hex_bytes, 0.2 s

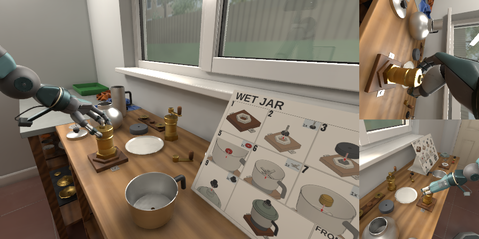R -244 242 524, 64 76 3, -4 -1 100, 55, tips 15 12 124, 24 82 126, 6 82 126. Base. Camera 1152, 1 36 93, 100 -2 0

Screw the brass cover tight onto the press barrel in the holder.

7F580C7FA8F1A619789597FA8198007F37FD8017FF7F17F5800800800
